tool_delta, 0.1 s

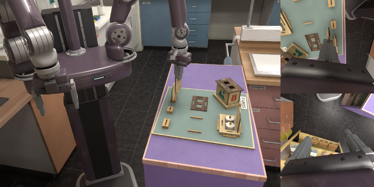R -286 439 619, 0 100 0, 96 0 28, 94. L 142 559 981, -1 100 1, -81 -1 59, 3. Base. Camera 773, -4 55 84, 100 7 0

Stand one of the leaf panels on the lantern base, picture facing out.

R499503500500500500500 L488454509501500541497 B500500500
